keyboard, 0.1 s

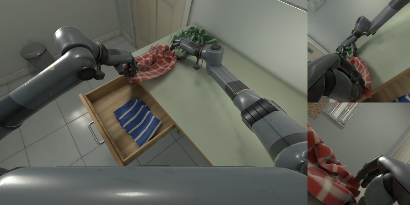R 124 538 628, -41 82 41, -58 -58 57, 43, tips 17 17 123, 26 77 125, 6 77 125, -15 77 121. L -100 420 364, 7 100 5, -76 8 -64, 0, tips 15 -50 121, 25 -62 125, 6 -65 123, -14 -59 121. Base. Head 0 60. Camera 1371, 0 87 50, 100 0 0

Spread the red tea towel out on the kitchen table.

R> z5 L> a3 r1 s3
